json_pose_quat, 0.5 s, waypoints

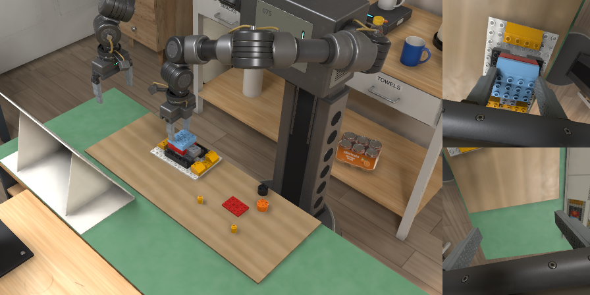R 559 -290 190, 0 0 -100, 100 9 0, 110. L 473 -96 93, 0 0 -100, -100 -9 0, 56. Base. Camera 1321 879 1172, -55 -51 -66, -70 71 3
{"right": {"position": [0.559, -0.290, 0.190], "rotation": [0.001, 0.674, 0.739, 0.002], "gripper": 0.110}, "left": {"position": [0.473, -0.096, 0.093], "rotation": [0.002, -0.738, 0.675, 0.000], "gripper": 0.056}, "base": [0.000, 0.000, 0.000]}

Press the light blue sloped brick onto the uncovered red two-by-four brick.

{"right": {"position": [0.560, -0.290, 0.190], "rotation": [0.000, 0.674, 0.739, 0.002]}, "left": {"position": [0.472, -0.097, 0.076], "rotation": [0.006, -0.738, 0.675, 0.006], "gripper": 0.046}}
